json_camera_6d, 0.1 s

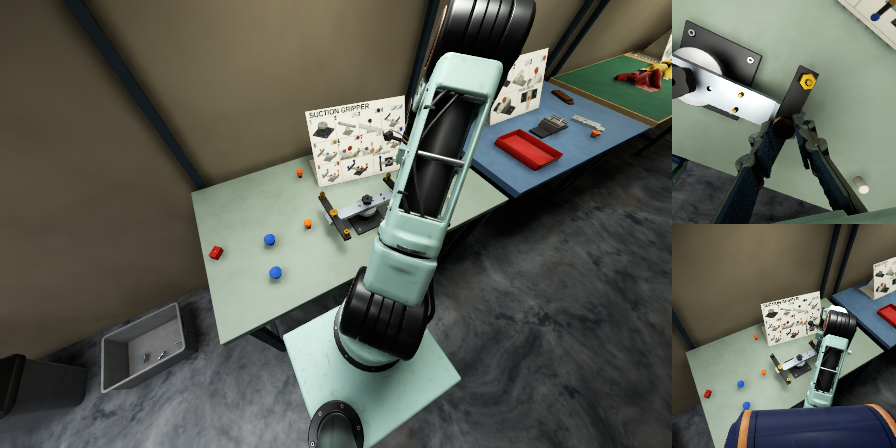R 233 -148 829, 0 58 82, 39 -75 53, 25. Base. Head -27 55. Camera 719, 0 -57 -82
{"arm": {"position": [0.233, -0.148, 0.829], "rotation": [-0.920, -0.319, 0.229, 0.392, -0.752, 0.530], "gripper": 0.025}, "base": [0.000, 0.000, 0.000], "head": [-0.474, 0.960]}

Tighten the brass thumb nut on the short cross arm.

{"arm": {"position": [0.232, -0.148, 0.829], "rotation": [-0.661, -0.612, 0.434, 0.750, -0.540, 0.381], "gripper": 0.000}, "base": [0.000, 0.000, 0.000], "head": [-0.473, 0.960]}
